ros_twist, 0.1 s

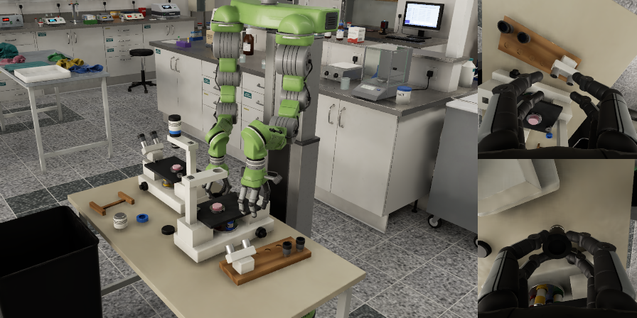R 287 9 92, 0 0 -100, -96 27 -1, 23, tips 21 -19 145, 18 21 145, -18 19 146, -18 -20 145. L 413 389 244, 0 0 -100, 94 35 0, 45, tips 18 31 147, 18 -30 147, -18 -31 147, -18 31 147. Base. Camera 1279 1379 976, -58 -72 -39, -78 62 2

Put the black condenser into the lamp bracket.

right_twist: {linear: {x: 0.100, y: 0.045, z: 0.218}, angular: {x: 0.02, y: -0.03, z: -0.78}}
right_gripper: {position: 0.009}
right_thumb: {thumb_x: 0.000, thumb_y: 0.000, thumb_z: 0.000}
right_index: {index_x: 0.000, index_y: 0.000, index_z: 0.000}
right_middle: {middle_x: 0.000, middle_y: 0.000, middle_z: 0.000}
right_ring: {ring_x: 0.000, ring_y: 0.000, ring_z: 0.000}
left_twist: {linear: {x: 0.000, y: 0.000, z: 0.000}, angular: {x: 0.00, y: 0.00, z: 0.00}}
left_gripper: {position: 0.045}
left_thumb: {thumb_x: 0.000, thumb_y: 0.000, thumb_z: 0.000}
left_index: {index_x: 0.000, index_y: 0.000, index_z: 0.000}
left_middle: {middle_x: 0.000, middle_y: 0.000, middle_z: 0.000}
left_ring: {ring_x: 0.000, ring_y: 0.000, ring_z: 0.000}
cmd_vel: {linear: {x: 0.000, y: 0.000}, angular: {z: 0.00}}
